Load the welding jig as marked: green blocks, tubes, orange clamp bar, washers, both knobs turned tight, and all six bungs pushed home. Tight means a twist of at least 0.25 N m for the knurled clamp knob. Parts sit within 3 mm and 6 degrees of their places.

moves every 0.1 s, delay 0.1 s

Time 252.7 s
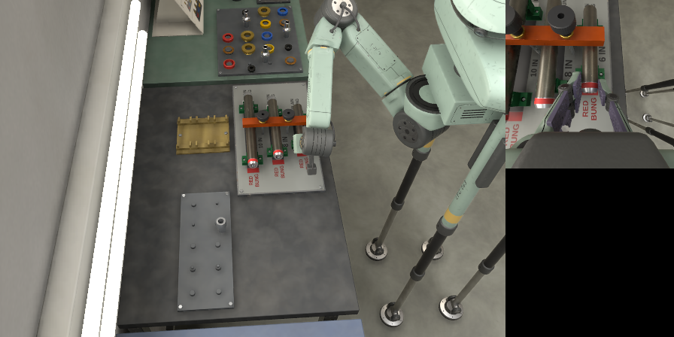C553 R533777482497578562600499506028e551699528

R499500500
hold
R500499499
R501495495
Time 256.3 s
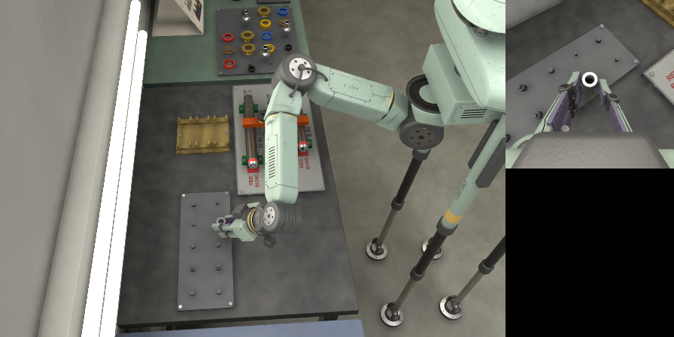C553 R477780416444574537555500583028e521709479

hold
hold
R500494501
R501488503499501499500
R505481513495502499500
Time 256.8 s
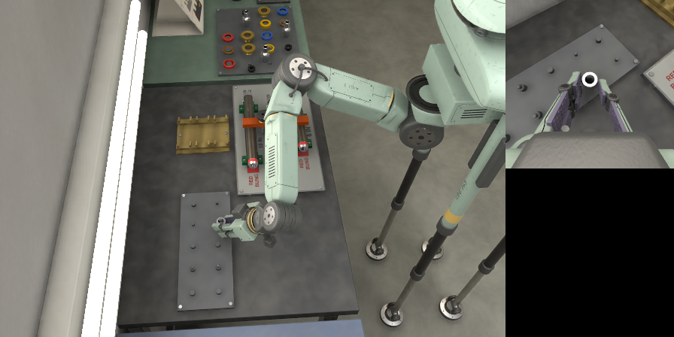C553 R477778416444574537555500583028e522707480

R510479525491503498500
R517481538486504497500e517501561
R520484546483505496500e522515575
R521487551482506495500e531518579
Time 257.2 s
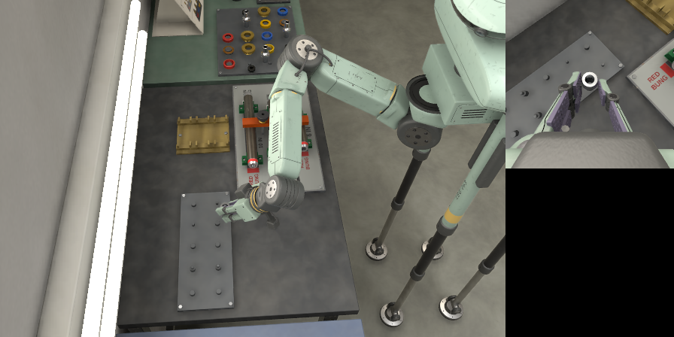C553 R482770427448581527559511580028e529707503

R520486551482507494500e539515573
R521486551482507493500e546517570
R522486552482507493500e551521565
R522486552483507493500e557518558
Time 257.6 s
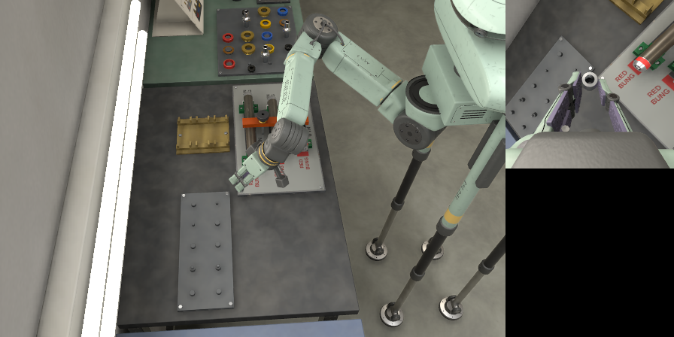C553 R491765448457590509567525570028e547715532

R521487550483507493500e560519550
R521488550483507492500
R521488551483507491500
R522488552483507491500
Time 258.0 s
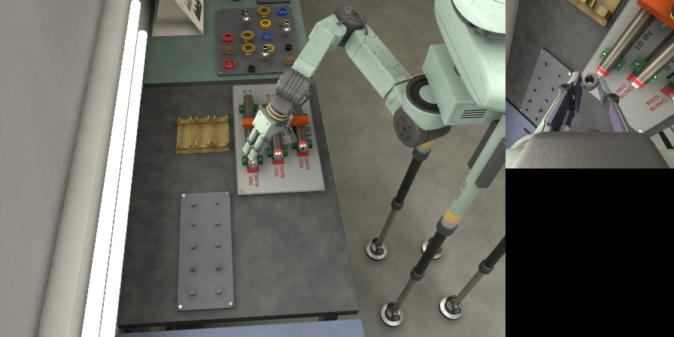C553 R500759469466594491576533555028e571724550

R522488552483507491500
R522489551484507490500
R521489551484507489500
R521490552484507489500
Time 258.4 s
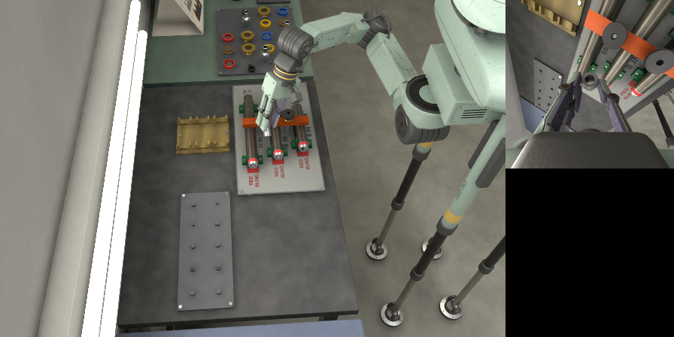C553 R508755488475593474584534541028e587733557

R521492552485506489500
R522498552485506488500
R522504551485506488500e532500501
R521513550485506487500e533495500
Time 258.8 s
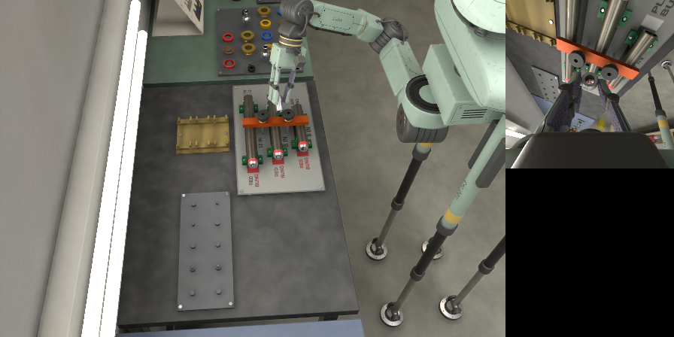C553 R517752511487587453593527524028e604742559

R520521547485506487500e528493500
R518530542486505487500e520498499
R517535541486505487500e514497499
R515538533487505487500e505503499
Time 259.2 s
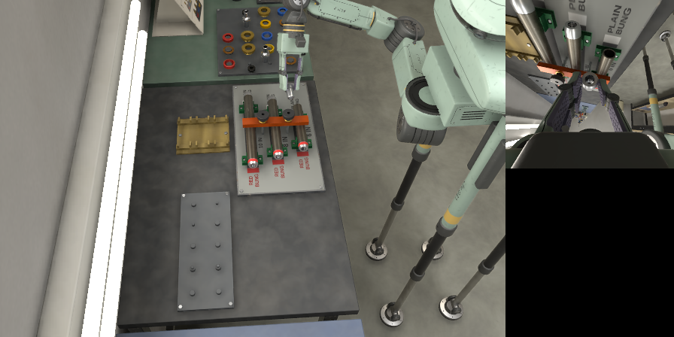C553 R525761530497577436598514512028e613740558

R512541523489504488500e500507500
R507534511493503492500e500503500
R504523502497501496500e501500500
R502510498
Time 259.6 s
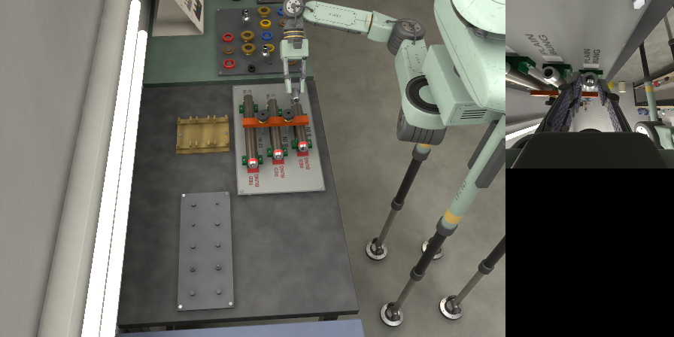C553 R529775538504567426600501506028e614742558

hold
hold
hold
R499499496501501499500
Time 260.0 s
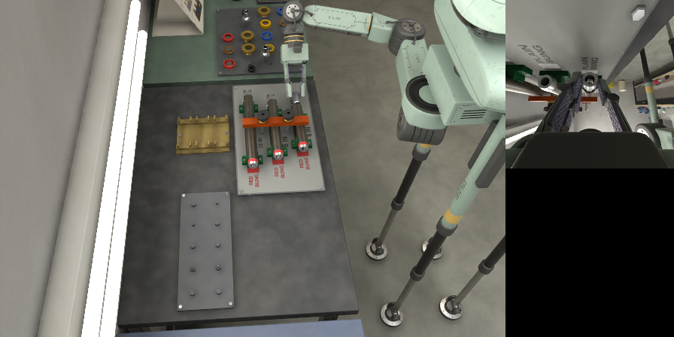C553 R530778538504567426600501506028e614742558

R499499492
R500499488
R500499487
R500500487
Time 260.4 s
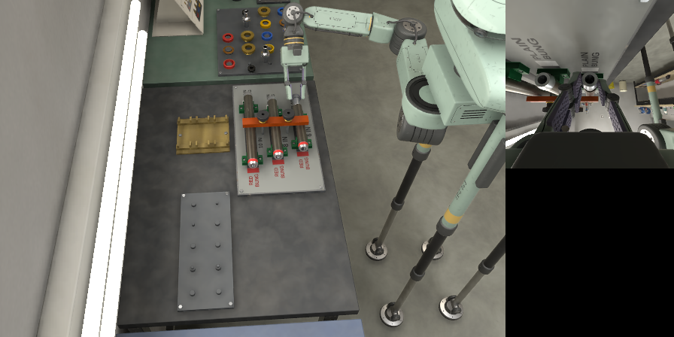C553 R530777533504568427600499505028e615741558

R500499486
R500499486
R500499487
R500500489499500500500
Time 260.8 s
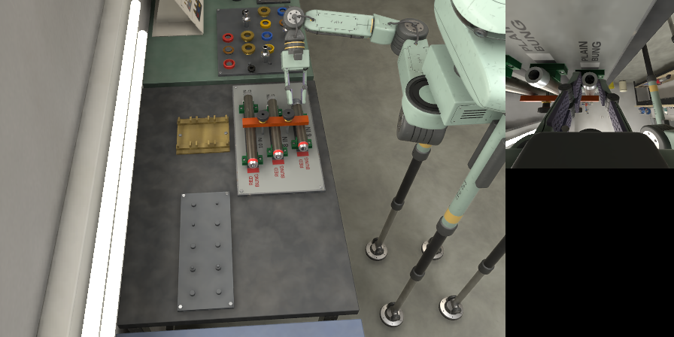C553 R530777528504568427600499505028e616742558

R500500492
hold
R500499496
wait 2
R499499499
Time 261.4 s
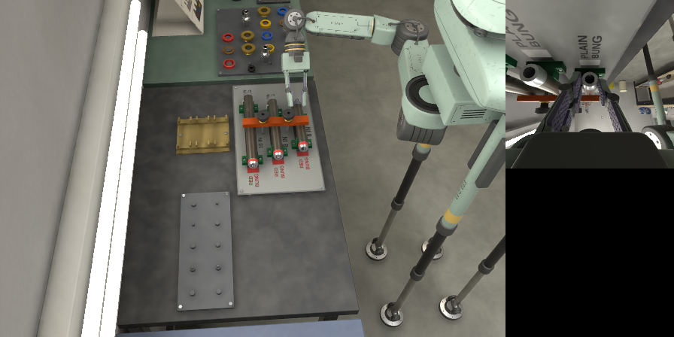C553 R530778527505568427600499506028e617742558

R499499501
R499499502
hold
hold
R499499501500500500516
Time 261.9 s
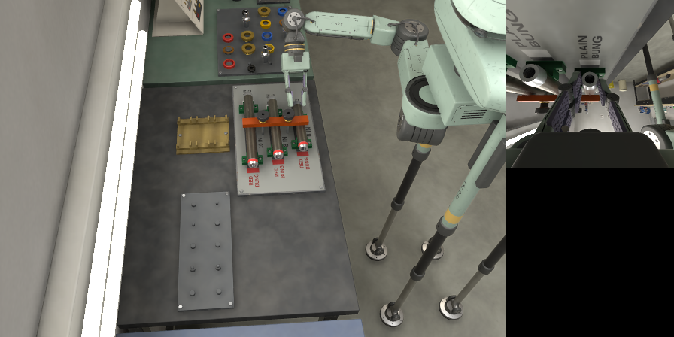C553 R530778527505567426600499506028e616742558

R500499500
hold
hold
R500496504
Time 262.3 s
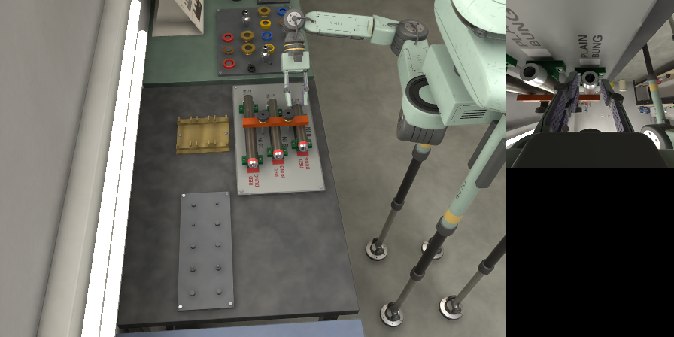C553 R530777527505567426600499506044e616742558

R500492509
R501484513503500501500
R503477514507500501500
R507472511513500501500e509466498
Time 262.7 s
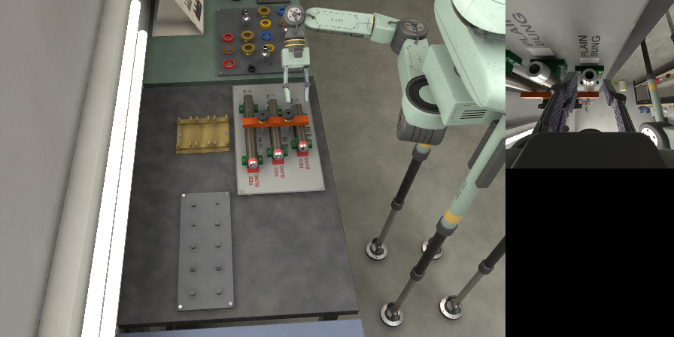C553 R530774530505568427600499506044e616740558

R511471506516500501500
R513471503518500501500
R512471503517500501500
R509477502514500500500
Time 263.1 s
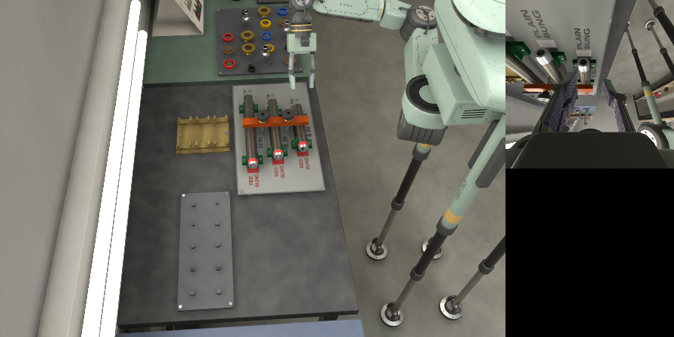C553 R535761534503584446600500506044e622723556

R507484502510500500500
R503493501
hold
R500500500
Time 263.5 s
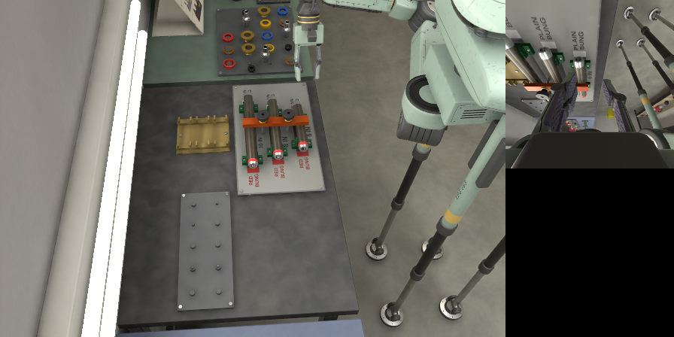C553 R537755534503590456600500505044e624718555

hold
hold
hold
hold
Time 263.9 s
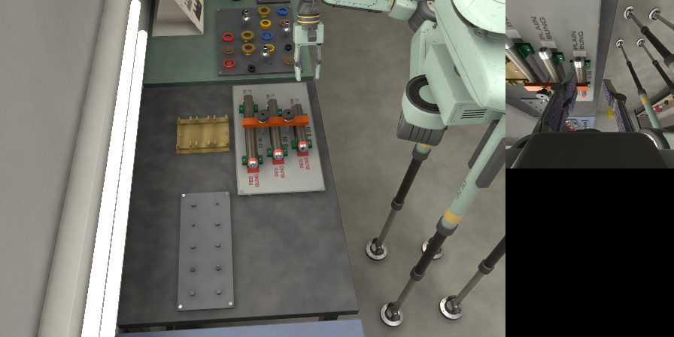C553 R537755534503590456600500506044e624718555

hold
hold
hold
hold
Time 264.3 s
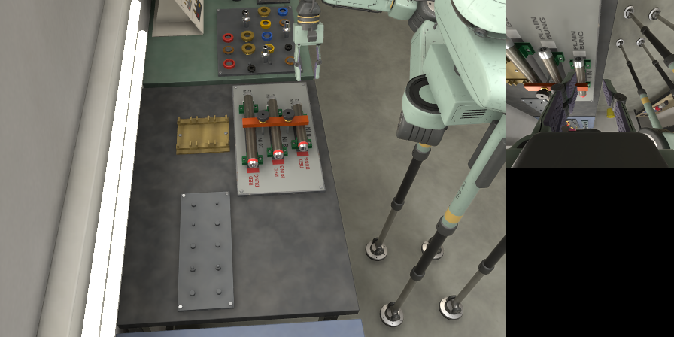C553 R537755534503590456600500506044e624718555

done
